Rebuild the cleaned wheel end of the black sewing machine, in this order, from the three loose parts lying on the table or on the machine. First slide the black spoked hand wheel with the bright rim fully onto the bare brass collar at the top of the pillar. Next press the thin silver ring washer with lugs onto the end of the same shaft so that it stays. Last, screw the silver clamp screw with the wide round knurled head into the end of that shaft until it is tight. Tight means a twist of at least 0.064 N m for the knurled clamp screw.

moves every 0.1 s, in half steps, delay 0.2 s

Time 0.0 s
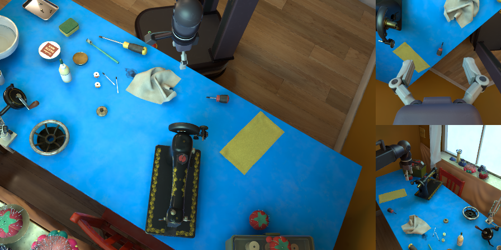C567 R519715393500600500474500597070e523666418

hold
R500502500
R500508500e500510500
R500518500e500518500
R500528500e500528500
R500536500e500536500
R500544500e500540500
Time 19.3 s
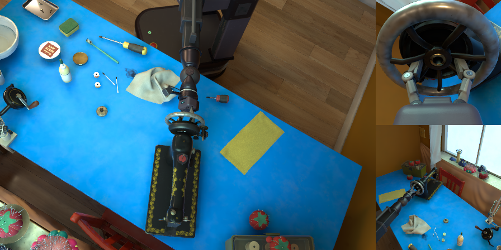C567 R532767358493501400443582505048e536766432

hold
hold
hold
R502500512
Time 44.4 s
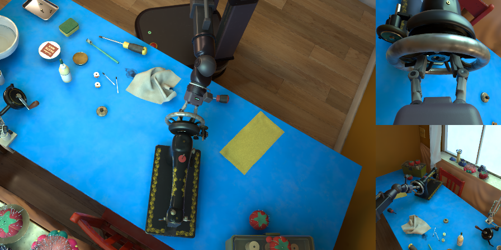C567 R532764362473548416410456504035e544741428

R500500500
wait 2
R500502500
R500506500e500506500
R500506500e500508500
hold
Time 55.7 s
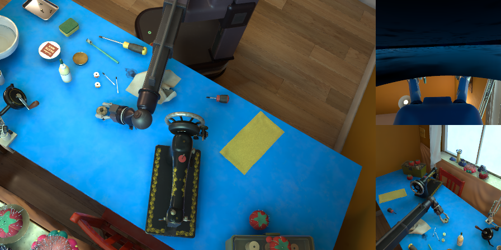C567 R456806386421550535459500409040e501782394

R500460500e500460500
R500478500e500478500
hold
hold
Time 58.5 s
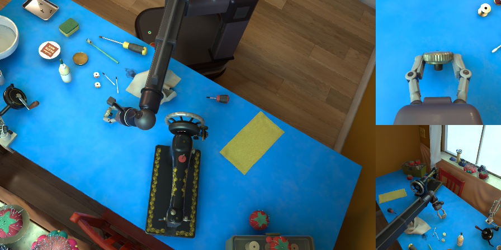C567 R465804381433565535542495591040e503772389

hold
hold
hold
hold
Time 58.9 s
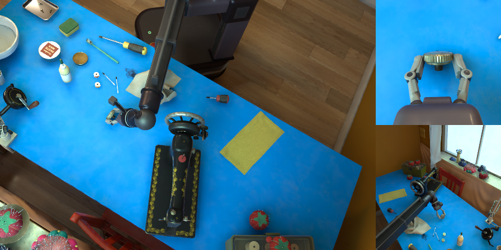C567 R466806380436569533546500589046e503772389

hold
R500496500
R500484500e500484500
R500468500e500468500
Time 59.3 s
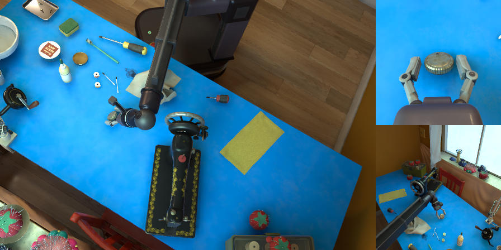C567 R466806380436569533546500589053e503772389

R500454500e502458500
R500444500e504456499
R500444500e502456498
R498446500e502456500
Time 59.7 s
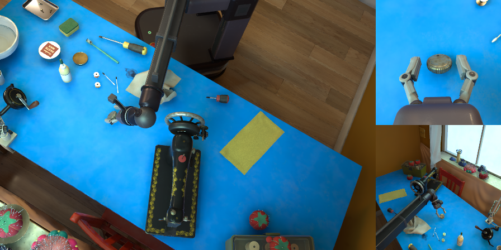C567 R466800380436569533546500589053e503766389

R498448500e500456500
R500448500e500456500
R500454502e500456502
R500468502e495464503
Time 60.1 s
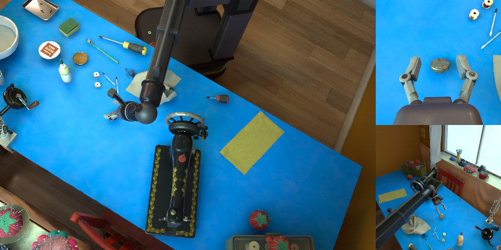C567 R466789380435568534546500589053e503756389

hold
hold
hold
hold
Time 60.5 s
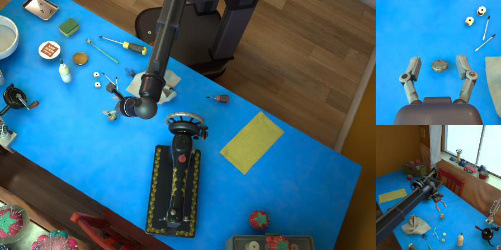C567 R466783381436569533546500589053e503749389

R498532512494500471504
R499560524486502442500
R500564526481502429500
R507550519477502428500
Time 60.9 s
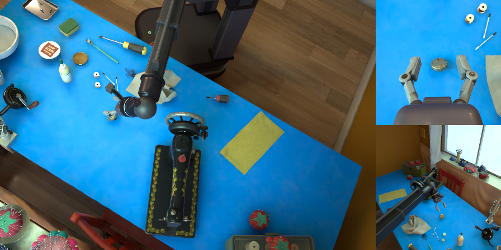C567 R466786381442575532546497589054e500749390

R513536512473502432500
R514520504471504433500
R512502498467504433500
R507488491465506435500
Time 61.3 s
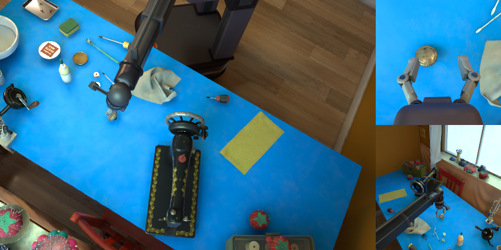C567 R467797386487597519543488589057e482749401

R502472486462508436500
R495456481460508438500
R484440482455508441500
R476432483457510446500
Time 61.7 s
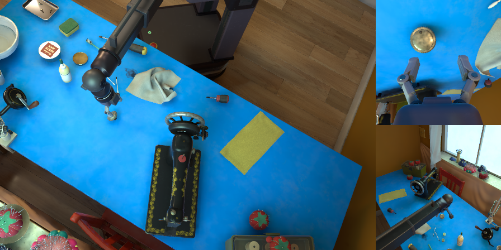C567 R469795384535594493542491590057e463749410

R483452490472508466500
R493480495
hold
hold
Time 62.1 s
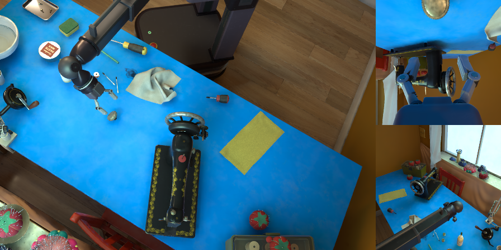C567 R466783381564570468545500589057e448749418

R498500502
R497500504
hold
hold
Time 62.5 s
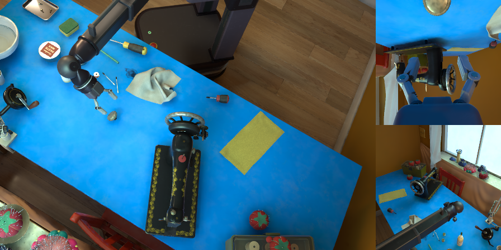C567 R466783381564569467546500589057e447749419

hold
R500504500
R500514500e500514500
R500530500e500530500
R500546500e502540498
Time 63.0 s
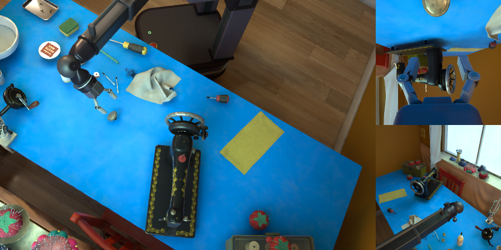C567 R465783381564569467546500589057e447749419

R500558500e504546499
R498558500e504544499
R498552500e500544500
R500550500e500544500
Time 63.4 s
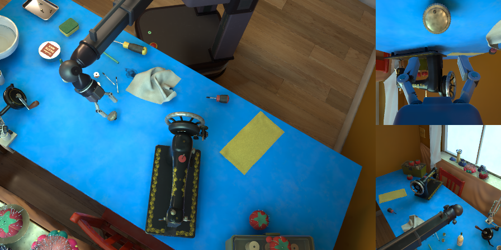C567 R465792381563570467546500589057e448757419

R500550500e502544500
R500544500e498544502
R500528500e496534501
hold
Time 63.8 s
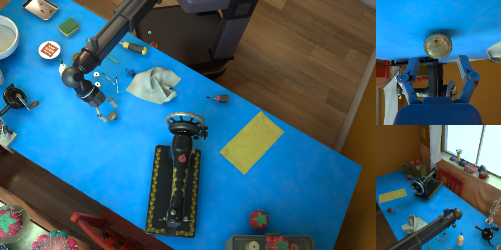C567 R465802381563571467546500589057e448767419

hold
hold
hold
hold
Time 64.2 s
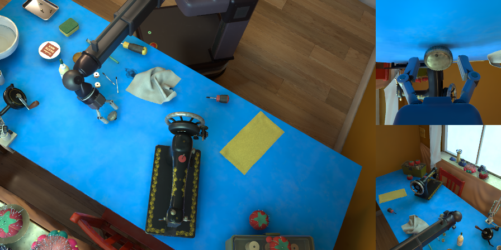C567 R465805381564569467546500589057e447772419

R500502500
hold
R500500500502500500473
hold
hold
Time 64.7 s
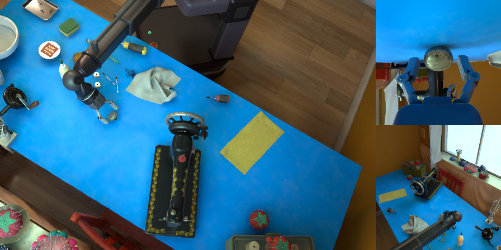C567 R465806381564569467546500589056e447772419

hold
hold
hold
hold
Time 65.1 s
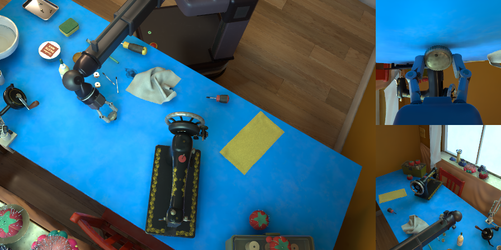C567 R465805381564570467546500589040e447771419

hold
R500496500
R500484500e502484502
R500470500e502472502
R500468500e500468502
R500478500e500480502
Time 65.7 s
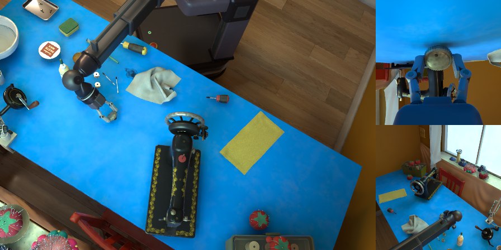C567 R465804381564570468546499589040e447770419

hold
hold
R502500500494498501500
R511494495468488512500
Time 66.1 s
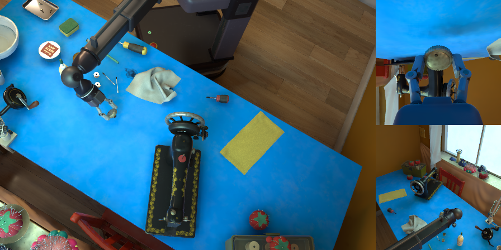C567 R465799381564570468546500589040e447765419

R524486489442476522500
R530480488431472529500
R528478488431472533500
R525476491432474537500
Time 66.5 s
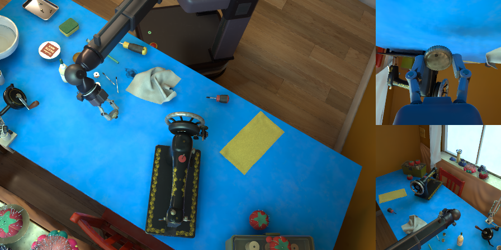C567 R468798380562567458536523590040e451766422

R523472493432476541500
R521470495433480545500
R521470497437482548500
R518468498438484552500
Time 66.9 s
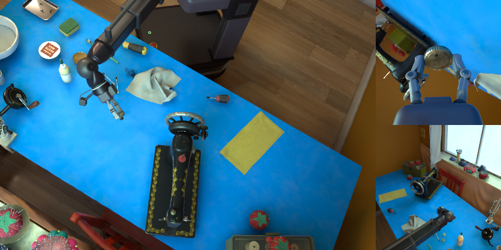C567 R473793378555556438506571570040e459766430

R516466502440488556500
R515466506444490559500
R517466508447492561500
R515466510449496566500
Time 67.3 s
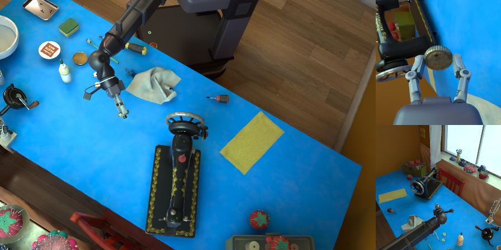C567 R477786377544543421467590530040e468766438

R513466512452500568500
R514466514456504571500
R518466515460506571500
R524468515464506574500
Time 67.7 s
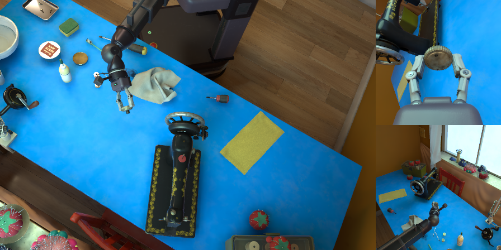C567 R481779380529528409427568498040e478766447

R533470513469508577500
R543472508474510575500
R552474503478510576500
R570478493482510574500
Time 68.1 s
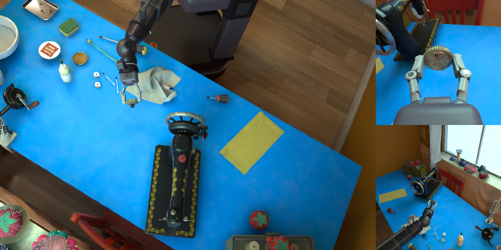C567 R486773383513514402402518490040e490766454

R589480484486508575500
R604484474490506573500
R611488469494506572500
R591492472496504556500
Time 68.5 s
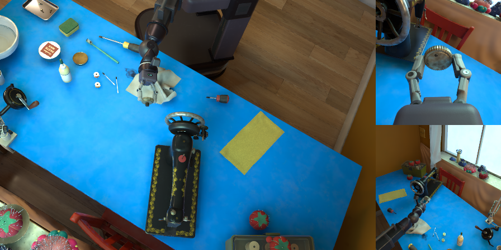C567 R501768381501504400408462498040e508766455

R554496485498502532500
R527498492500502518500
R521500493500502514500
R521500493500500512500
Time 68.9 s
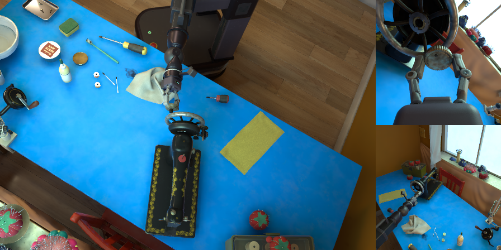C567 R520766376496501400430429502040e525766450

R521500495500500512500
R521498495500502512500
R523498493498502514500
R521498493500500514500
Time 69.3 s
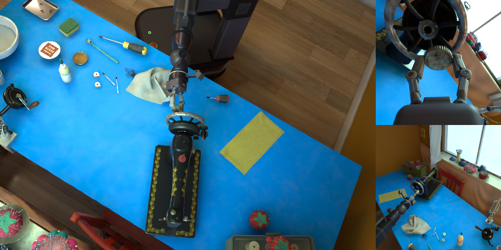C567 R524766375495501400437422503040e529766449

R521500493500502512500
R521500493500502512500
R521500495503502510500
R510500497501500506500
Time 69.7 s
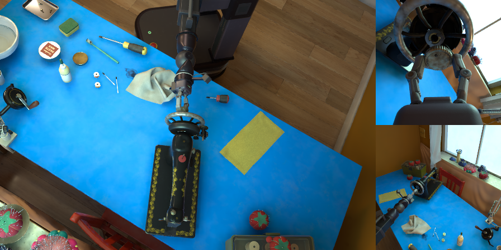C567 R529766373494500400446416504040e534766447

R502500500502500502500
R500500500
hold
hold
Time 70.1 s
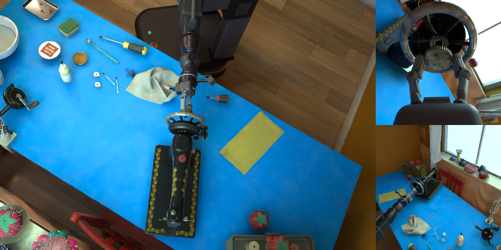C567 R532766373493500400450413504040e536766447

R496500485
R494500473
R494500471
R497500477
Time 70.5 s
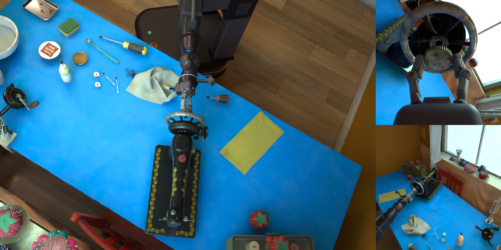C567 R532766372493500400450413504040e536766445

R498500488
R499500496
hold
hold
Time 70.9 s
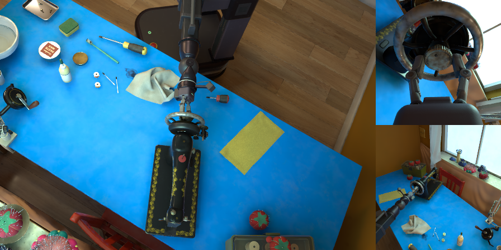C567 R531766366493500400450413503040e535766440

R501500496
R501500492
R499500490
R499500492
